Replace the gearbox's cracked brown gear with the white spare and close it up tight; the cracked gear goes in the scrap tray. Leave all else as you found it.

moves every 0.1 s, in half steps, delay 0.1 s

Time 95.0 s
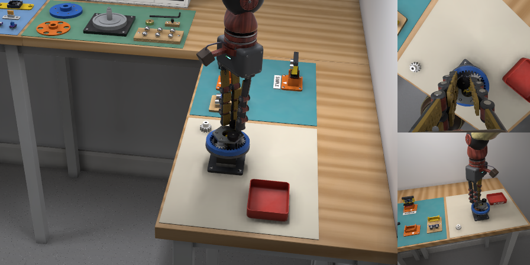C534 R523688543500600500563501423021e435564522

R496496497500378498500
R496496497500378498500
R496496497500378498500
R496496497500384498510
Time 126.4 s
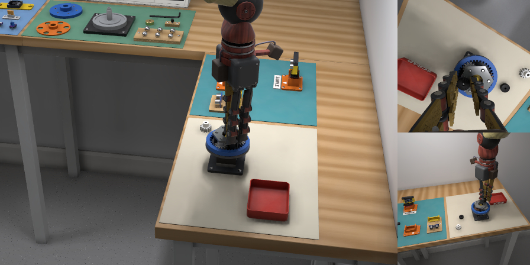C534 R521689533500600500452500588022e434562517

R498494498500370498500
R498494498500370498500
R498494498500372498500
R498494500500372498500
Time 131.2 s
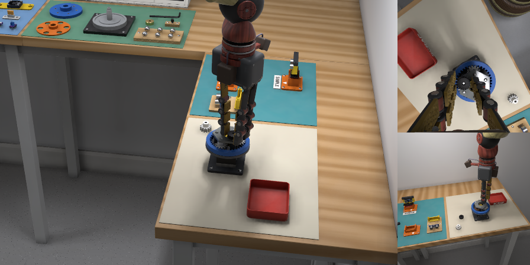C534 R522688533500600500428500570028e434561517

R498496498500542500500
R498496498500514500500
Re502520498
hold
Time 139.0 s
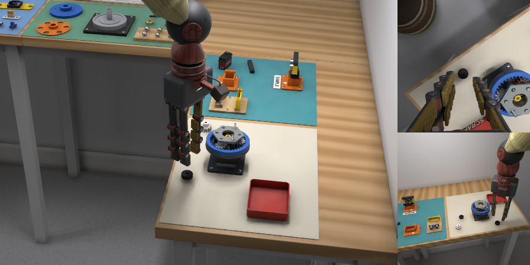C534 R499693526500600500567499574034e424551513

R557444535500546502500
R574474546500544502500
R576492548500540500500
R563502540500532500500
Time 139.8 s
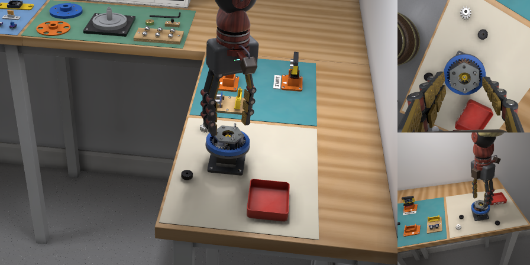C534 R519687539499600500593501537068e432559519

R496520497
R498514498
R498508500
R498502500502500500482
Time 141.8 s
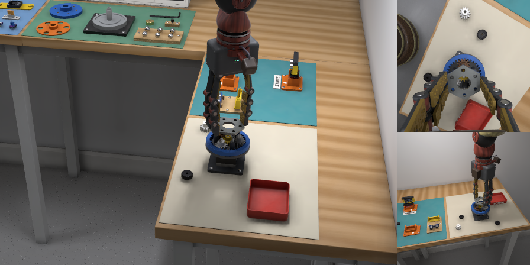C534 R519685538500600501593500537057e432559519

R481480442500506500500
R476488419500508500500
R472498405500510500500
R472506405500512500500
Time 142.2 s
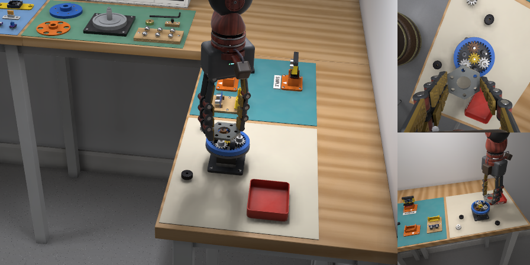C534 R516682526500600501595500532057e429554514

R474528421498512502500
R481552442498512502500
R491574468498510500500
R494588487500510500500
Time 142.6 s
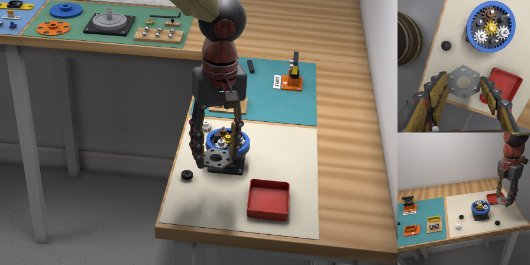C534 R512690512499600501597501524057e429553506

R497580495
R498564498500504498500
R498542498
R494530497
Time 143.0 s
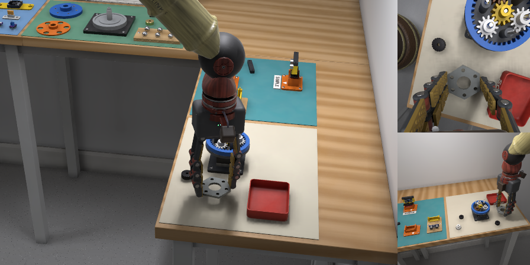C534 R512706511499600501598501520057e434563505

R496518497
R498510500
R498504500
hold
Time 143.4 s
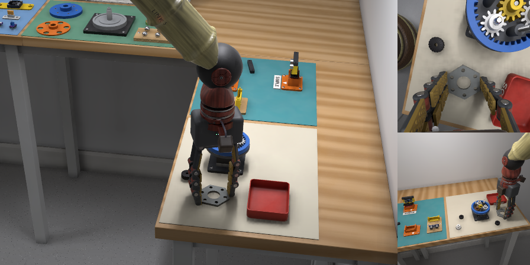C534 R512709511500600500598500520057e436566505

hold
R498502500500500500510
hold
Re496522497
hold
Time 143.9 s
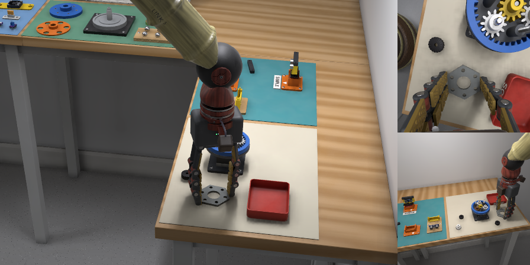C534 R512709511500600500598500520057e436567506

hold
hold
hold
hold
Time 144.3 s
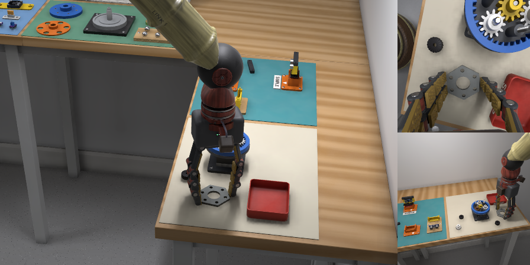C534 R512710511500600500598500520066e435567506

R494492499
R496478499
R498454500500502500460
R498430498500502500460
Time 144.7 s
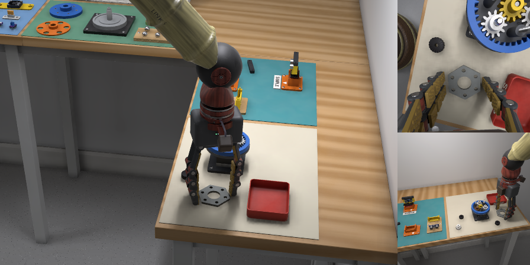C534 R511709511500600500598500520067e435566506

R496414499500504500460
R499404506502506500500
R501412522502510500500
R505430545500510500460
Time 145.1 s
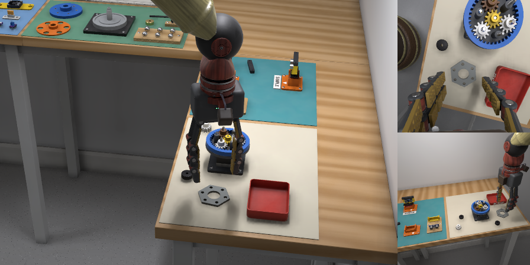C534 R512693511500600500598500517063e430556506

R509456570500510502461
R514478591500510502500
R513494599500510502500
R513496597500510500500
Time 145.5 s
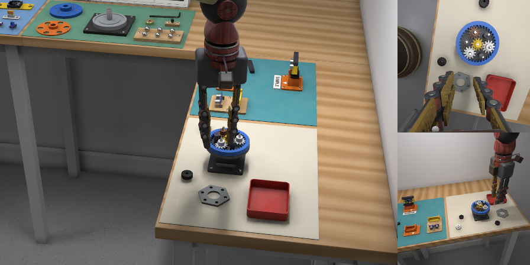C534 R514684524500600500599500510030e428553512

R509496584502508500500
R506498568502506498500
R503500549502504498500
R501504531
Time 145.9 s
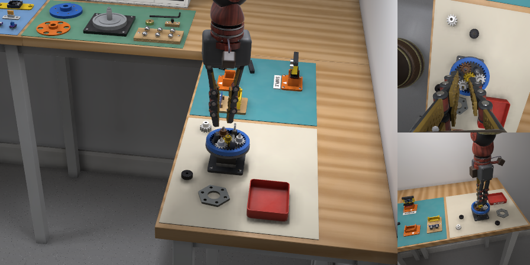C534 R517684542500600500600500504017e430557521

R500504514502502500500
R499500504
R500496502
hold
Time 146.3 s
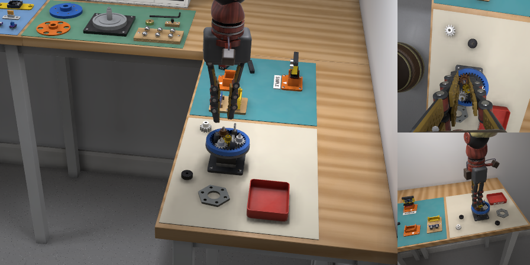C534 R517685547500600500600500503017e431559523

hold
R496496497
hold
R496498497
R498508498
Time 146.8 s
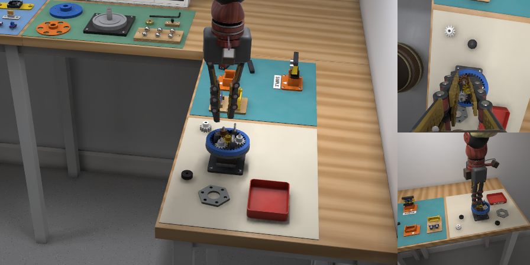C534 R517685547500600501600500503017e431559523

R498518498498500500500
R498522498
R498520500
R496514497
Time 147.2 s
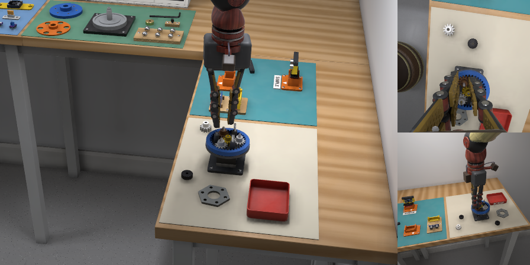C534 R517689547499600500600501503017e432561524

R496512497
R496510497
R496510499500500500492
hold
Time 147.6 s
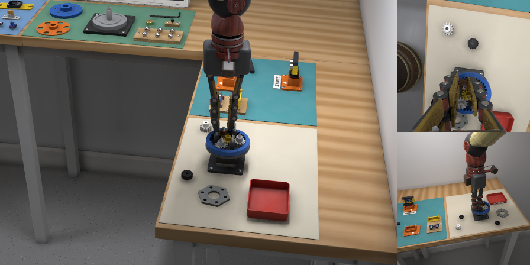C534 R517692547500600500600500503017e433563524

R498500498
R498498498
Re502520500
hold
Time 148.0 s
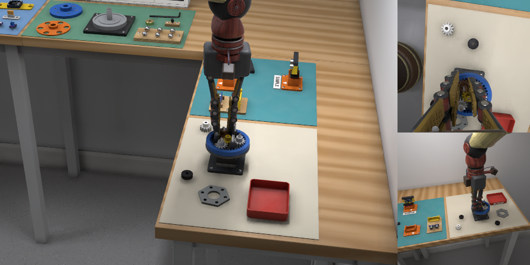C534 R517693547500600500600500503013e433563524

hold
hold
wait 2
R496488497
R496480497
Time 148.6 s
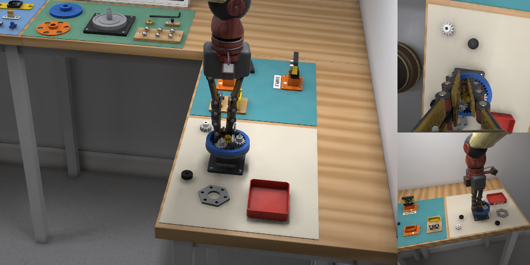C534 R517693547500600500600500503012e433564524

R498476498
R498476500
R498478500
R498474498
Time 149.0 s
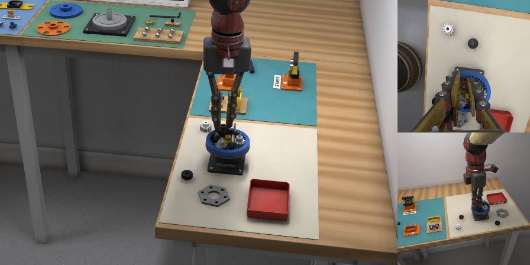C534 R517690547500600500600500503012e432562524

R496468497
R498458498
R499456492
R505458481
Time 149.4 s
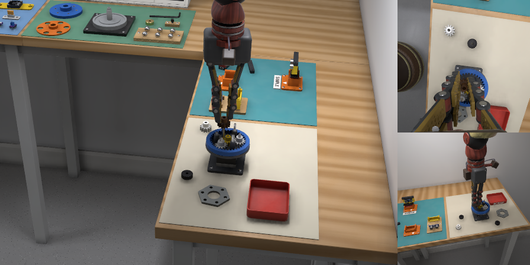C534 R517684547500600500600500503012e430559523

R517472456
R531484432
R542492409
R548494400
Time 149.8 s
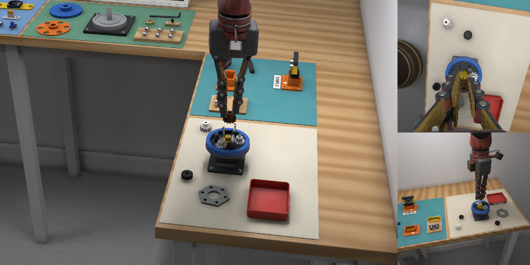C534 R521679539499600500600501503012e431557519

R546496398500500498500
R546498400
R543504405
R540516413
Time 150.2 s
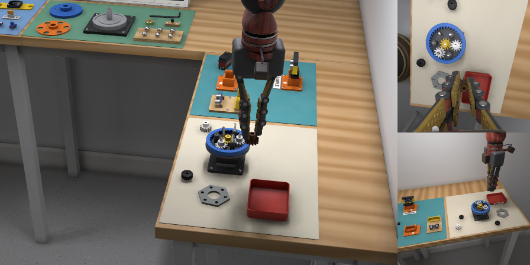C534 R531679519500600500600500503012e436562509

R530540434
R519562456
R507570481
R499562494
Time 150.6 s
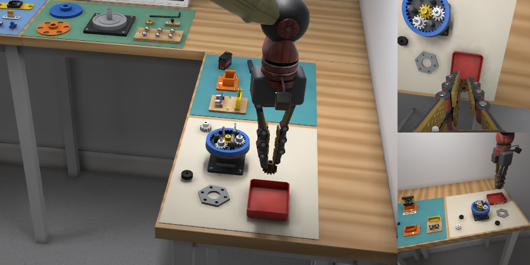C534 R538686506499600500600501503012e442571503

R496542499
R496526499
R498510498
hold
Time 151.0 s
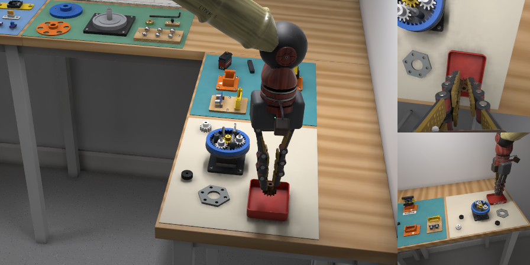C534 R538697505500600500600500503012e444577502

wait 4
R496496499
hold
R496496499
R496496499
hold
hold
